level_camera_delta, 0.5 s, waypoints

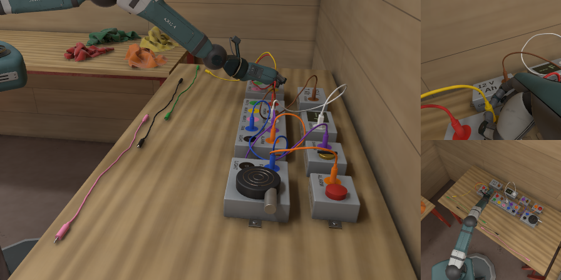R 212 413 1200, 50 57 65, 79 0 -61, 1, tips 19 36 106, 19 58 108, 7 45 63. Base. Camera 481, 0 46 89, 100 0 0

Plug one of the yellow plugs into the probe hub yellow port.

R498511500500500500499t502513493i502487492m500499501 B500500500
